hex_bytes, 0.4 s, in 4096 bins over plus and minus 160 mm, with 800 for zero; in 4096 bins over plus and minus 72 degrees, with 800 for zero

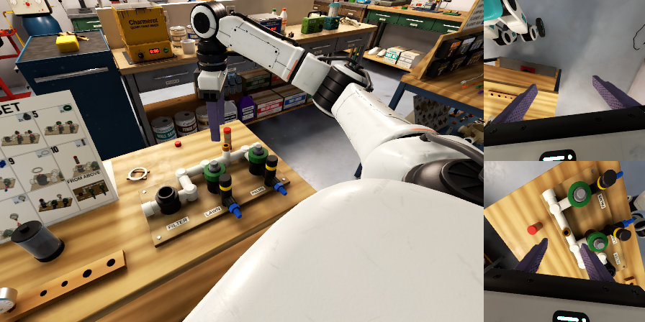R -67 341 519, 0 100 -1, -8 -1 -100, 76. L -493 150 -246, 0 100 0, -64 0 -77, 128. Base. Head -50 42. Camera 489, 0 67 74, 100 0 0

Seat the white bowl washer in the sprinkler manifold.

80080080080080080068C7FD7FB808800800800000AA184492F800800
